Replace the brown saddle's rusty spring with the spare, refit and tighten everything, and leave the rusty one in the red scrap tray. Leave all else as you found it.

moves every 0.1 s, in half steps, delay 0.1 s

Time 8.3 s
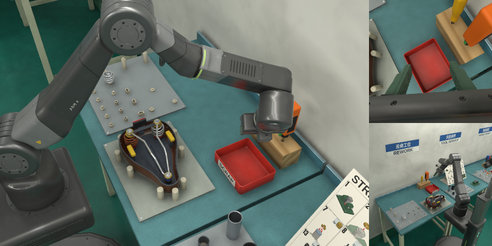C546 R555702437496584555600500507066e478597412

R593524499517478503500
R593520527517480503500
R586514544517484503500
R563508542513490501500
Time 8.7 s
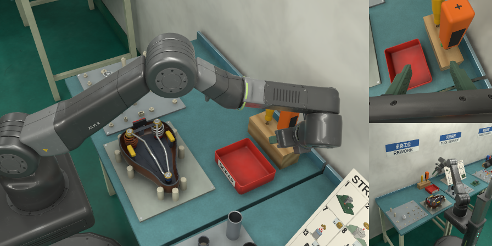C546 R576707439484576563597501524066e497620409

R541502533512494500500
R518496520
R505498508
hold
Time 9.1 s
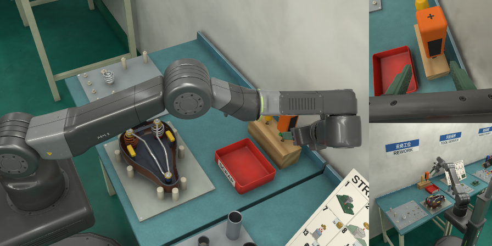C546 R584708444480572567596500528066e505637411

hold
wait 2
R495496501
hold
hold
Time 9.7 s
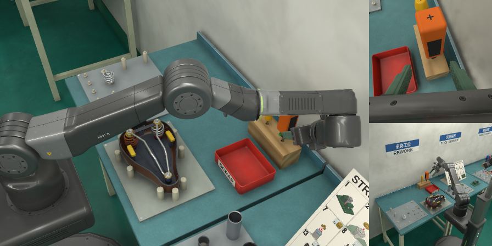C546 R584708444481572567596500528066e505637411

hold
R497510512500498500500
R496528526
R496546542500496500500
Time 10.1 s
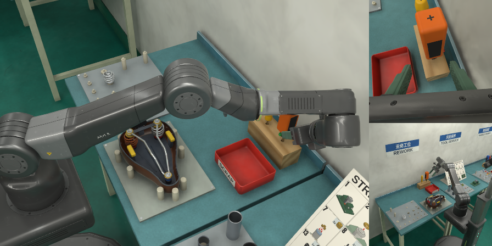C546 R583710446480572567596500529066e505638411

R496556551498494499500
R492558553498494499500
R488552548500494500500
R482536531
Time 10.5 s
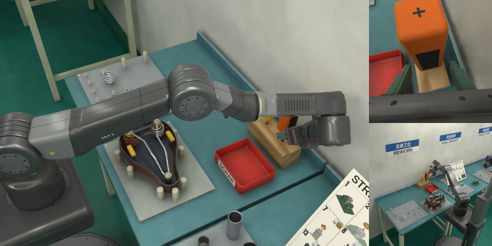C546 R583722457477572566595500532066e507645417

R479520516500498500500
R477504503
R477500496
R484498495
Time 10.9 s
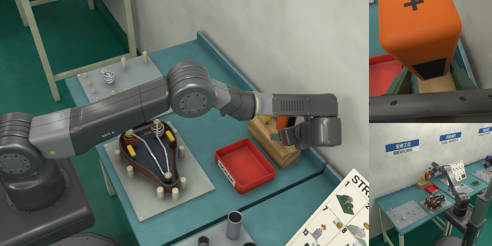C546 R579726460476572565594500534066e507645420

R492498498
hold
hold
R506486494
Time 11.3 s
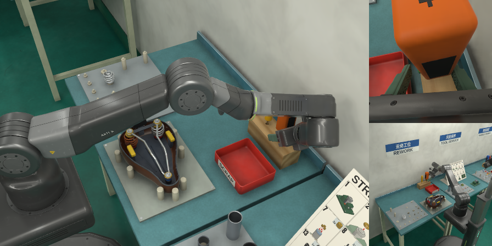C546 R578726459476572565594500534066e506643420

R516470484498498499500
R520450477487498495500
R519440476477496491500
R513446487470494487500
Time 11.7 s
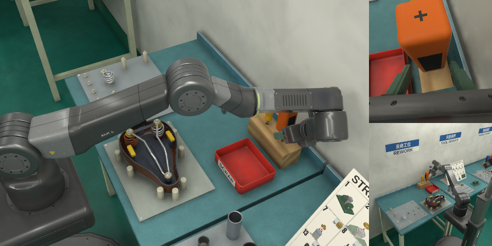C546 R581719455477576560594500535066e506643419

R505464496466494487500
R499476506464494486500
R496482507465494484500
R494488510465494484500
